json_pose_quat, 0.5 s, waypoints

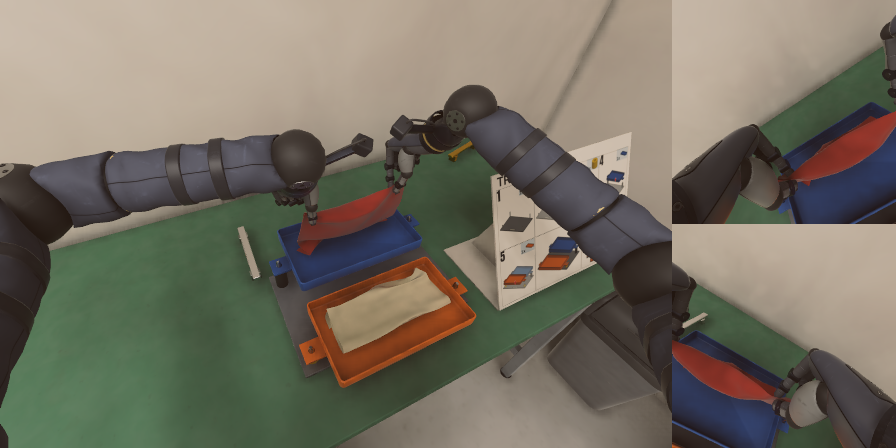R 653 -86 221, -7 11 -99, 89 45 -1, 0, tips 14 32 124, 19 46 124, 6 45 63, -10 43 56, -22 42 51. L 573 82 205, 5 -11 -99, -89 -45 1, 1, tips 15 -26 124, 19 -40 122, 7 -45 63, -10 -43 56, -22 -42 51. Base. Head 3 45. Camera 132 5 617, 71 4 -71, 5 -100 0
{"right": {"position": [0.653, -0.086, 0.221], "rotation": [0.057, -0.525, -0.849, -0.031], "gripper": 0.000, "thumb": [0.014, 0.032, 0.124], "index": [0.019, 0.046, 0.124], "middle": [0.006, 0.045, 0.063], "ring": [-0.010, 0.043, 0.056], "little": [-0.022, 0.042, 0.051]}, "left": {"position": [0.573, 0.082, 0.205], "rotation": [0.037, 0.850, -0.523, 0.050], "gripper": 0.001, "thumb": [0.015, -0.026, 0.124], "index": [0.019, -0.040, 0.122], "middle": [0.007, -0.045, 0.063], "ring": [-0.010, -0.043, 0.056], "little": [-0.022, -0.042, 0.051]}, "base": [0.000, 0.000, 0.000], "head": [0.053, 0.785]}

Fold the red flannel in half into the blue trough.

{"right": {"position": [0.697, -0.062, 0.282], "rotation": [0.056, -0.529, -0.846, -0.032], "thumb": [0.016, 0.046, 0.120], "index": [0.020, 0.033, 0.117]}, "left": {"position": [0.616, 0.105, 0.266], "rotation": [0.035, 0.847, -0.528, 0.049], "gripper": 0.000, "thumb": [0.016, -0.041, 0.120], "index": [0.020, -0.030, 0.117], "ring": [-0.011, -0.043, 0.056], "little": [-0.022, -0.041, 0.051]}, "base": [0.000, 0.000, -0.001]}
